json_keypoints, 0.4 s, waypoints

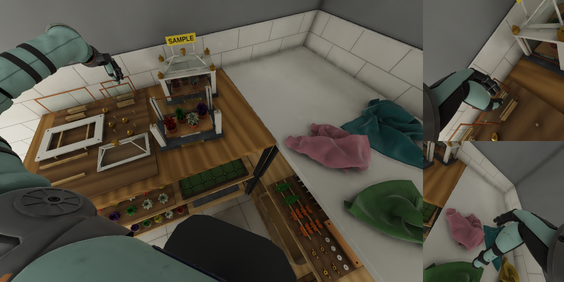R 427 -299 287, 0 0 -100, 98 20 0, 81, tips 13 -10 103, 18 89 104, 3 90 105. L 530 588 155, 1 -2 -100, -89 -46 0, 14, tips 12 -26 104, 20 -52 105, 5 -53 105. Base. Head 20 47. Camera 155 28 492, 50 23 -83, 34 -94 -6
{"right": {"points": [427.4, -298.7, 407.1, 378.1, -309.3, 287.1, 476.6, -288.9, 287.0], "thumb": [12.6, -10.4, 103.3], "index": [17.8, 89.0, 104.3], "middle": [3.4, 89.6, 105.3]}, "left": {"points": [528.9, 590.3, 275.4, 514.7, 580.4, 155.5, 544.7, 596.1, 155.4], "thumb": [12.3, -26.1, 104.0], "index": [20.1, -52.2, 105.2], "middle": [5.2, -52.9, 104.8]}, "base": [0.0, 0.0, 0.000], "head": [0.351, 0.819]}

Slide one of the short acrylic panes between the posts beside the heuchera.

{"right": {"points": [427.5, -298.5, 407.1, 378.1, -309.3, 287.2, 476.6, -288.8, 287.0], "thumb": [12.6, -10.3, 103.3]}, "left": {"points": [528.2, 644.4, 259.7, 513.1, 631.9, 140.0, 540.1, 654.0, 139.4], "thumb": [12.1, -25.8, 104.1], "index": [20.5, -52.0, 105.5], "middle": [5.2, -52.5, 105.3]}, "base": [0.0, 0.0, -0.001], "head": [0.348, 0.820]}
